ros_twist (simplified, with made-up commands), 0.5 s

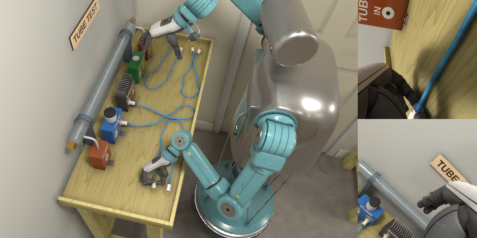R 443 32 416, 0 0 -100, 100 0 0, 96, tips 15 -12 123, 21 106 124, 4 106 125. L 403 308 0, -16 56 -81, -96 -27 0, 3, tips 18 -33 105, 19 -59 107, 7 -44 72. Base. Camera 267 761 1108, 8 -57 -81, -98 -21 5

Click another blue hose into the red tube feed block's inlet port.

right_twist: {linear: {x: 0.000, y: 0.000, z: 0.000}, angular: {x: 0.00, y: 0.00, z: 0.00}}
right_gripper: {position: 0.096}
right_thumb: {thumb_x: 0.000, thumb_y: 0.000, thumb_z: 0.000}
right_index: {index_x: 0.000, index_y: 0.000, index_z: 0.000}
right_middle: {middle_x: 0.000, middle_y: 0.000, middle_z: 0.000}
left_twist: {linear: {x: 0.045, y: -0.016, z: 0.095}, angular: {x: -0.01, y: 0.00, z: -0.53}}
left_gripper: {position: 0.000}
left_thumb: {thumb_x: 0.000, thumb_y: 0.009, thumb_z: 0.007}
left_index: {index_x: -0.002, index_y: -0.007, index_z: 0.007}
left_middle: {middle_x: 0.000, middle_y: 0.000, middle_z: -0.009}
cmd_vel: {linear: {x: 0.000, y: 0.000}, angular: {z: 0.000}}
